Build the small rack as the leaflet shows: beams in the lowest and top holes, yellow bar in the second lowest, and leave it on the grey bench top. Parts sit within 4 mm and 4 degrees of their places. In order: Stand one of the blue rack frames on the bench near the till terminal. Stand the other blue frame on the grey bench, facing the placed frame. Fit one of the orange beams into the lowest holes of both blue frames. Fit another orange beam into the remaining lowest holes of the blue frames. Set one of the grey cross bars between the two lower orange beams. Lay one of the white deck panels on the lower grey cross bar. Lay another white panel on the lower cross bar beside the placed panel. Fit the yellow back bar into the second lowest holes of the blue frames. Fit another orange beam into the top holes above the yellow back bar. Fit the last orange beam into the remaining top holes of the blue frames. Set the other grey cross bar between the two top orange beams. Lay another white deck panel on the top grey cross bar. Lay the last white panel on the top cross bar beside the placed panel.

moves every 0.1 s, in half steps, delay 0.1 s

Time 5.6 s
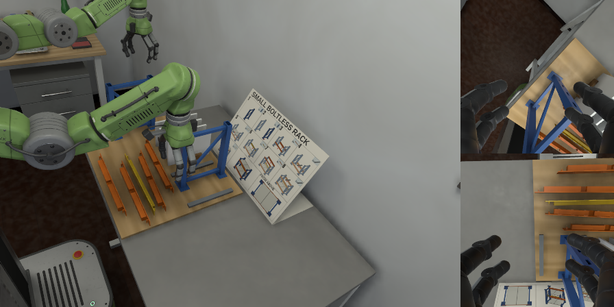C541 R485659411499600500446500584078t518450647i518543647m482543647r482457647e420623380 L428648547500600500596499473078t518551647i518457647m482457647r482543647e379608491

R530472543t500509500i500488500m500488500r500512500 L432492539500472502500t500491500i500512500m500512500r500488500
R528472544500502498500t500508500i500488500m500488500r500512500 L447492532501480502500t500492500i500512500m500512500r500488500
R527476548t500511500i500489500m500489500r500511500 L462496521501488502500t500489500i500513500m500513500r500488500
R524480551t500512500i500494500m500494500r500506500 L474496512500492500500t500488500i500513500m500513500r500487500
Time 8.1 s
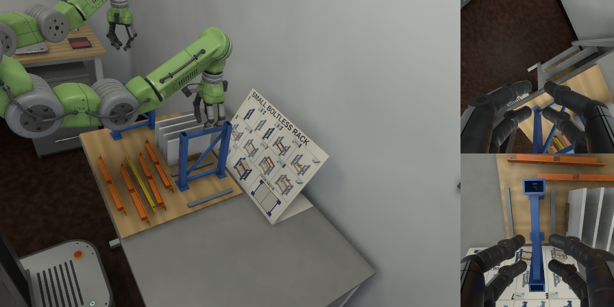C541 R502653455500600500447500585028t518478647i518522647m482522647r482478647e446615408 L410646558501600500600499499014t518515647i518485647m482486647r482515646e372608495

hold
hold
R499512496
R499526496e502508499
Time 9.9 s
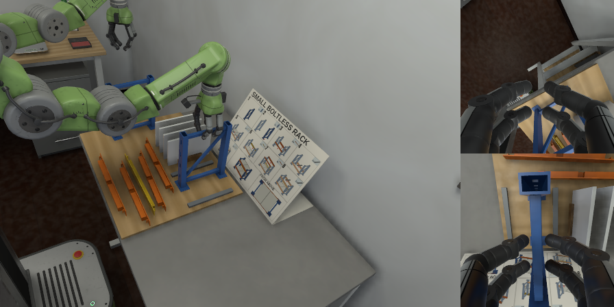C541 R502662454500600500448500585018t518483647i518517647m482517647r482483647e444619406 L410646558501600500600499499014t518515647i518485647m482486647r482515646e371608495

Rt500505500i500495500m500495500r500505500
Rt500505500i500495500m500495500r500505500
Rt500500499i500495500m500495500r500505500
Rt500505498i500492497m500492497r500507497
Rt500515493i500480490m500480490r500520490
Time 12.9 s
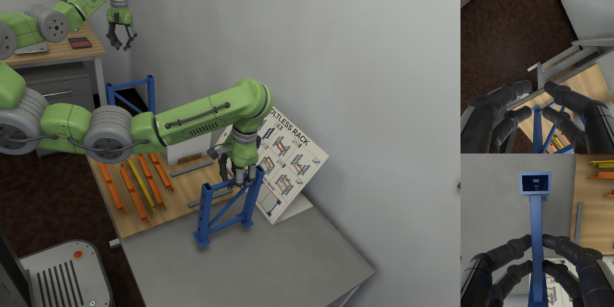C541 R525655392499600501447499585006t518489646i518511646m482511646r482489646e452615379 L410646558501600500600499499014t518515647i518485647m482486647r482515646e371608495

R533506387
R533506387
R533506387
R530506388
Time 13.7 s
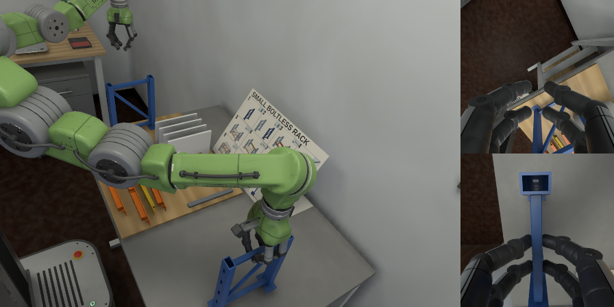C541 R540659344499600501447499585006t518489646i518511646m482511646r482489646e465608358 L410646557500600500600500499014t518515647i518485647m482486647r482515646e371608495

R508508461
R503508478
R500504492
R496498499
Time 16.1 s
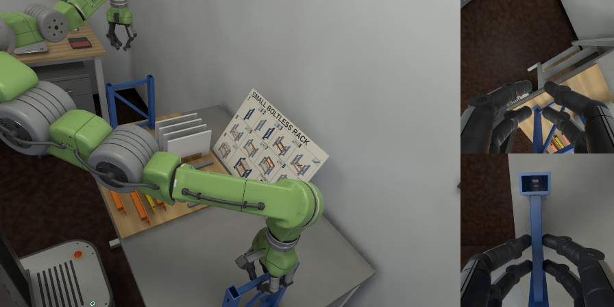C541 R542665334500600500447500585011t518487646i518513647m482513647r482487647e467605353 L410646557501600500600499499014t518515647i518485647m482486647r482515646e371608495

R498498501t500491500i500509500m500509500r500491500
Ri500510500m500510500
Ri500507500m500507500
hold
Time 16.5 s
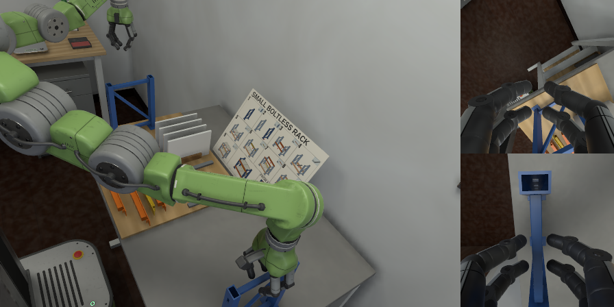C541 R543666334500600500447500585026t518479646i518521646m482521646r482480646e467605353 L410646557500600500600500499014t518515647i518485647m482486647r482515646e371608495

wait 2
R496496499
hold
R498488500
R498472501
R495464505500494500500
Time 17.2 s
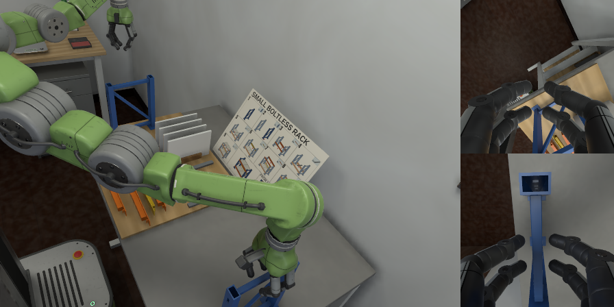C541 R542665334500600500447500585029t518478646i518522646m482522646r482478646e467605353 L410646557500600500600500499014t518515647i518485647m482486647r482515646e371608495

R490472514500484500500
R482482529500476500500
R475484543500472500500
R465488563500468502500
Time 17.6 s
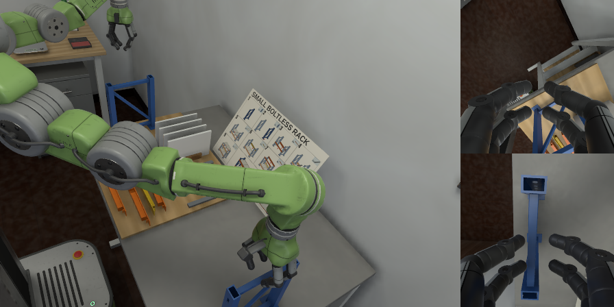C541 R541659337500600500439500579029t518478646i518522646m482522646r482478646e466604354 L410646557500600500600500499014t518515647i518485647m482486647r482515646e371607495

R456488584500462502500
R448488598500456500500
R443490603500454500500
R441492605501452502500
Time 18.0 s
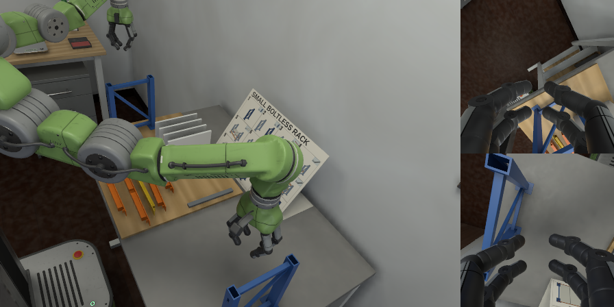C541 R533657354501600499420501559029t518478646i518522646m482522646r482478646e457609363 L410646557500600500600500499014t518515647i518485647m482486647r482515646e371607495

R441492605501452502500
R443494603501452502500
R441494603501450502500
R441494603501450502500
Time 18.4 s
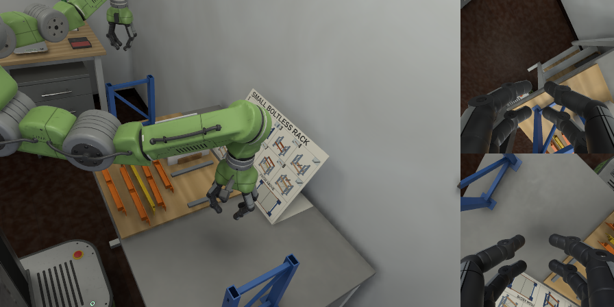C541 R521655376501600499404501528029t518478646i518522646m482522646r482478646e446612372 L410646558500600500600500499014t518515647i518485647m482486647r482515646e371607495

R439496602502450500500
R437496602500450500500
R438496600500450502500
R438494600501450502500
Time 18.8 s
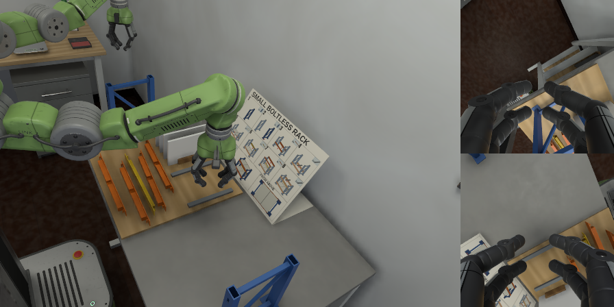C541 R508654398501600499400501491029t518478646i518522646m482522646r482478646e436613379 L410646558500600500600500499014t518515647i518485647m482486647r482515646e371607495

R438494600501450502500
R438494598502450500500
R436496597502450500500
R436496597502452500500
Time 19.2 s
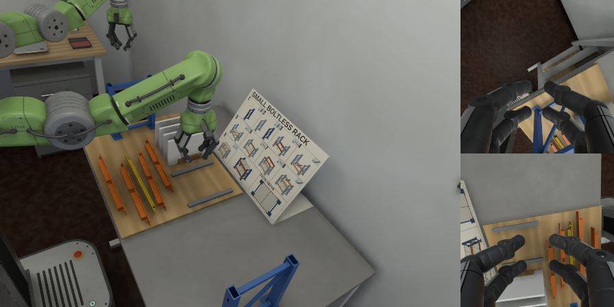C541 R495653419500600499410500455029t518478646i518522646m482522646r482478646e429612385 L410646558500600500600500499014t518515647i518485647m482486647r482515646e372607495

R436494597502452500500
R434494597501450502500
R435496595501450502500
R435496595502452500500
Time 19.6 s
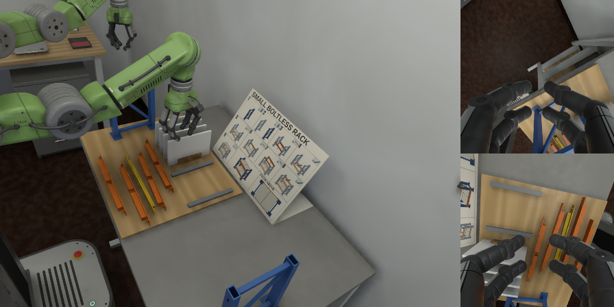C541 R481652441500600499433500426029t518478646i518522646m482522646r482478646e425611392 L410646558500600500600500499014t518515647i518485647m482486647r482515646e372607495

R435494595502452500500
R435494595502450500500
R435494595502450500500
R433496594502450500500
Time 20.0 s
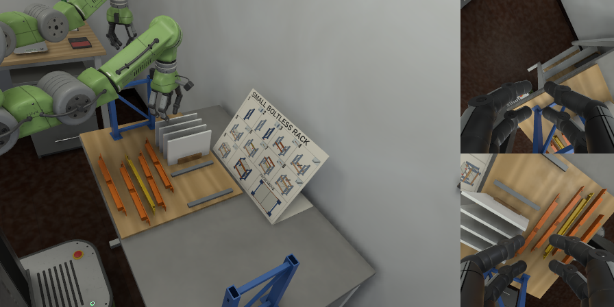C541 R467652461500600499464499407029t518478646i518522646m482522646r482478646e423609402 L410646558500600500600500499014t518515647i518485647m482486647r482515646e372608495

R431496594502452500500
R431496592502452500500
R432496590504452501500
R432498590504452501500
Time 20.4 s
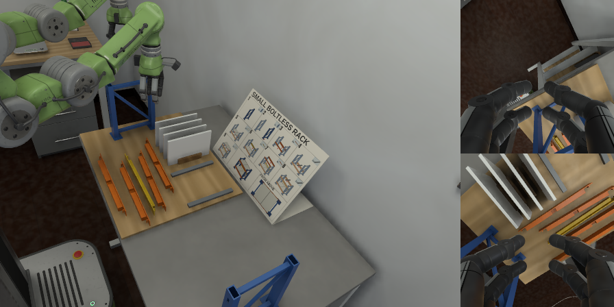C541 R452651482500600499499499400029t518478646i518522646m482522646r482478646e420605414 L410646558501600500600499499014t518515647i518485647m482486647r482515646e371608495

R430498590502454500500
R433498586502456500500
R439498577502458500500
R449500563504464501500
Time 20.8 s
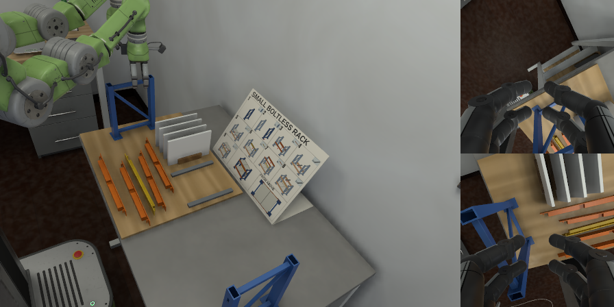C541 R438651502500600499534499406029t518478646i518522646m482522646r482478646e416600429 L410646558501600500600499499014t518515647i518485647m482486647r482515646e371608495

R459502549504468501500
R473506532504474501500
R488506515502480500500
R495504505502488500500
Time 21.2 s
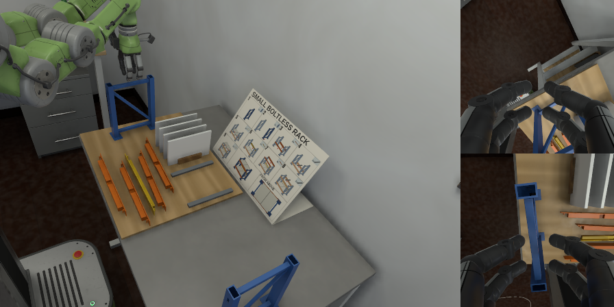C541 R428652514500600499555500417029t518478646i518522646m482522646r482478646e413595438 L410646558501600500600499499014t518515647i518485647m482486647r482515646e371608495

hold
hold
hold
R499500496
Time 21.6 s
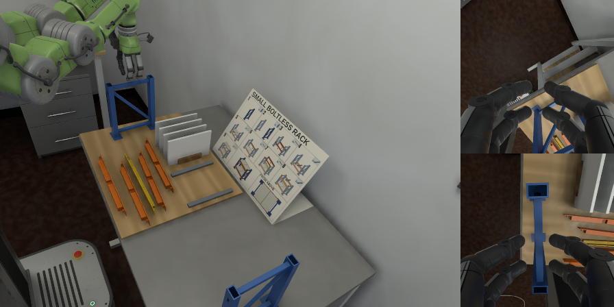C541 R428653515499600500560500420029t518478646i518522646m482522646r482478646e413594439 L410646558501600500600499499014t518515647i518485647m482486647r482515646e372607495

R499502496
R498512493500498498500
R498524491
R498530491
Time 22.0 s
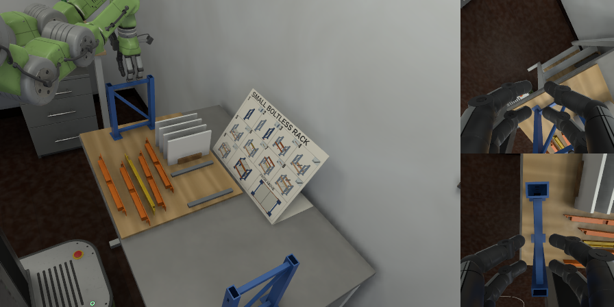C541 R427655514500600500560500420029t518478646i518522646m482522646r482478646e413595438 L410646558501600500600499499014t518515647i518485647m482486647r482515646e371607495

R498528493
R498526493
R499520496
R499510498
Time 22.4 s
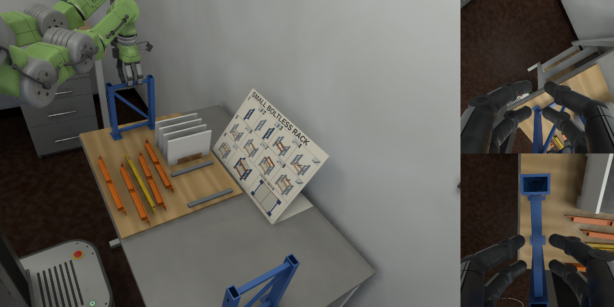C541 R427661514500600500560500420029t518478646i518522646m482522646r482478646e412599437 L410646558501600500600499499014t518515647i518485647m482486647r482515646e371607495

hold
R499500496
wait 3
Rt500504500i500495500m500495500r500505500
hold
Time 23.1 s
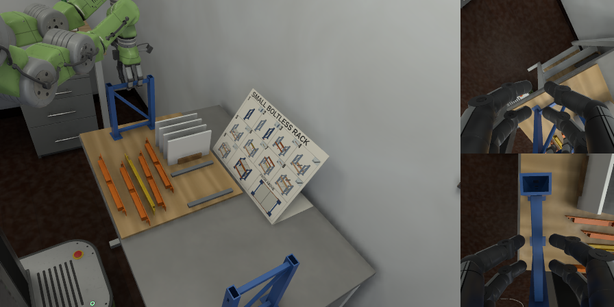C541 R427662514500600500560500420029t518478646i518522646m482522646r482478646e412600437 L410646558501600500600499499014t518515647i518485647m482486647r482515646e371607495

Rt500504500i500495500
Rt500504500i500495500m500495500r500505500
Rt500504500i500495500m500495500r500505500
Rt500504500i500495500m500495500r500505500
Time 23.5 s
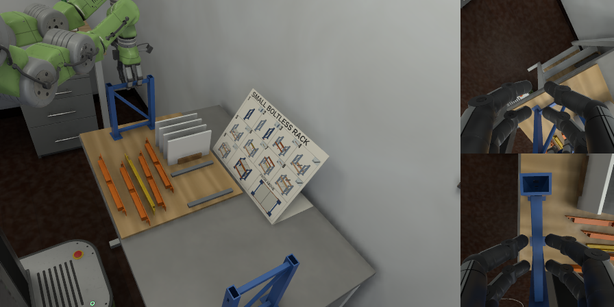C541 R427662514500600500560500420019t518483646i518517647m482517646r482483646e412600437 L410646558501600500600499499014t518515647i518485647m482486647r482515646e371607495

Rt500504500i500495500m500495500r500505500
Rt500504500i500495500m500495500r500505500
Rt500504500i500500499m500499500r500501500
Rt500504498i500492497m500492497r500508497
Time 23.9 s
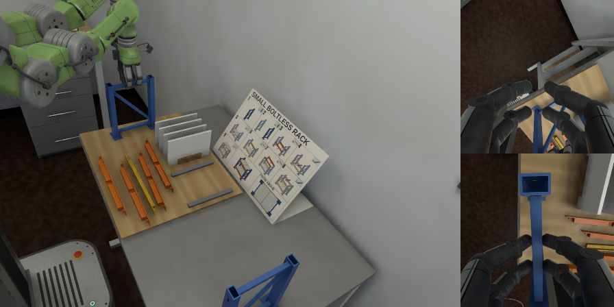C541 R427662514500600500560500420010t518488647i518513647m482513647r482488647e412600437 L410646558501600500600499499014t518515647i518485647m482486647r482515646e371607495

Rt500513493i500479489m500479489r500521489
Rt500521488i500467481m500468481r500532481
Rt500522487i500466479m500466479r500534479
R499496496t500521488i500467480r500533480
Rm500467480
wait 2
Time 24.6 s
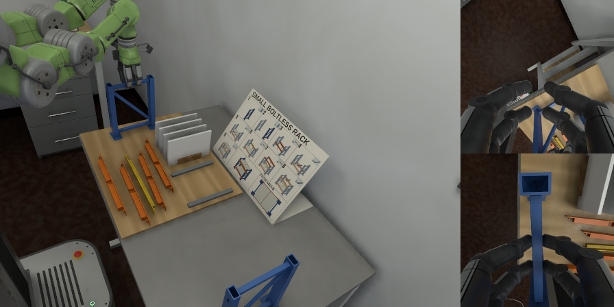C541 R427662514500600500560500420006t518489645i518511646m482511646r482489646e412600437 L410646558501600500600499499014t518515647i518485647m482486647r482515646e371607495

hold
hold
hold
R499494496
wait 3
R499482496500502500500
R498468493500506500500
R495464486500514500500
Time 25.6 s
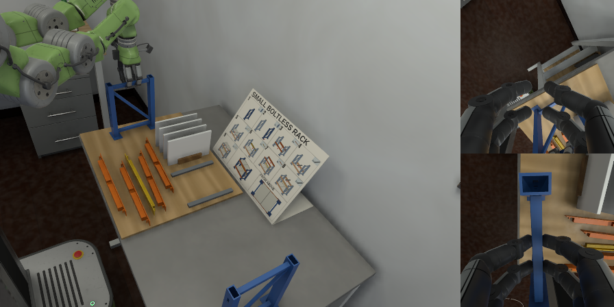C541 R427661514500600500560500420006t518489645i518511646m482511646r482489646e412599437 L410646558501600500600499499014t518515647i518485647m482486647r482515646e371607495

R492468475500522500500
R486468457500534500500
R483466438500544500500
R486468416500552500500
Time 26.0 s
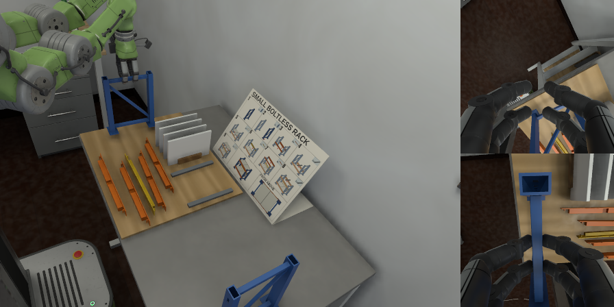C541 R426655509500600500546500411006t518490645i518511646m482511646r482490646e411600433 L410646558501600500600499499014t518515647i518485647m482486647r482515646e371607495

R494470402498560500500
R507476399498564501500
R521480400498564501500
R535486404498566501500
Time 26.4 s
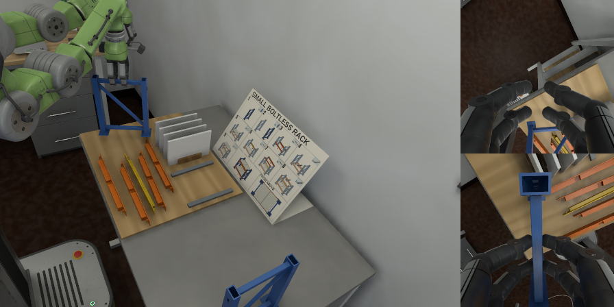C541 R425649491500600501506501400006t518490645i518511646m482511646r482490646e409606417 L410646558501600500600499499014t518515647i518485647m482486647r482515646e372607495

R545490404498566500500
R553494404496566499500
R559496406496566501500
R563498405498566501500
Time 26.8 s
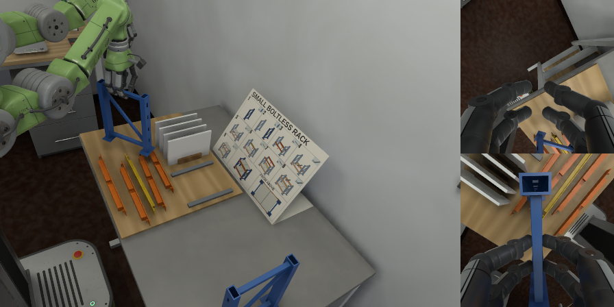C541 R434647471500600501459501409006t518490645i518511646m482511646r482490646e410610401 L410646558501600500600499499014t518515647i518485647m482486647r482515646e372607495

R568498404498564500500
R572500405498566500500
R573500405498566500500
R575502406498566500500
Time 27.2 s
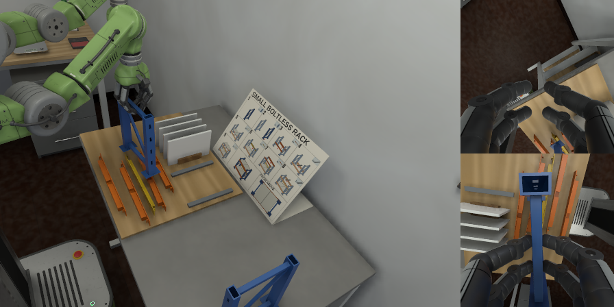C541 R448646451500600501421500438006t518490645i518511646m482511646r482490646e411612389 L410646558501600500600499499014t518515647i518485647m482486647r482515646e372607495

R575504408498566500500
R575506406498566501500
R577506406498564501500
R579506409498564500500
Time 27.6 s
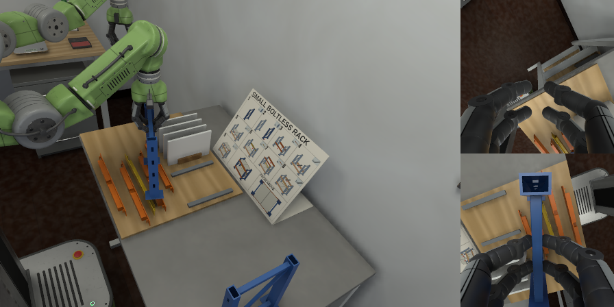C541 R464647432499600501402499482006t518490645i518511646m482511646r482490646e412613382 L410646558501600500600499499014t518515647i518485647m482486647r482515646e372607495

R580510411498564500500
R582514413498564500500
R581518415498564500500
R583522418499562498500e545510493 Le502502500
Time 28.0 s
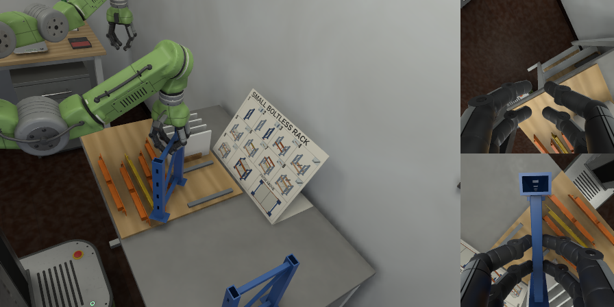C541 R481650414499600501404498528006t518490645i518511646m482511646r482490646e418615380 L410646558501600500600499499014t518515647i518485647m482486647r482515646e372608495

R582524420499560498500e549504492
R574526428499554498500e548502491
R563526440499548498500e544504490
R549524455499540498500
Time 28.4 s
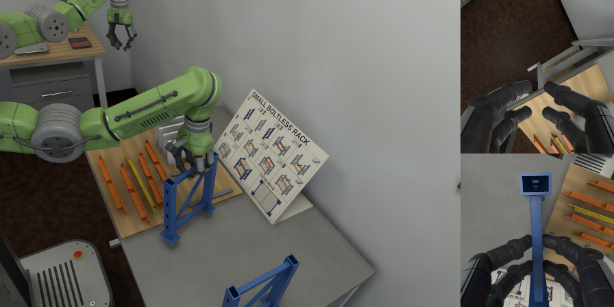C541 R498655399499600501425499566006t518490645i518511646m482511646r482490646e428616378 L410646558501600500600499499014t518515647i518485647m482486647r482515646e371608495

R535522468500532498500
R519518480500524498500
R507514489498518500500
R501506496
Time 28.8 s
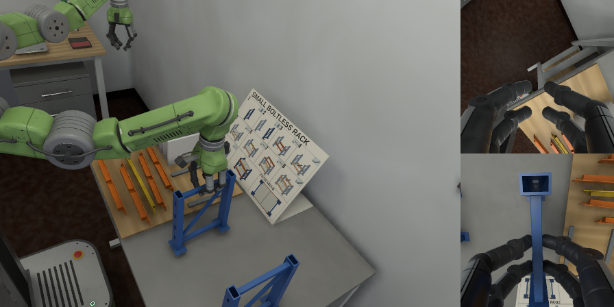C541 R506661392499600501443499582006t518490645i518511646m482511646r482490646e433619377 L410646558500600500600500499014t518515647i518485647m482486647r482515646e372608495

hold
R498496500500500498500
hold
hold
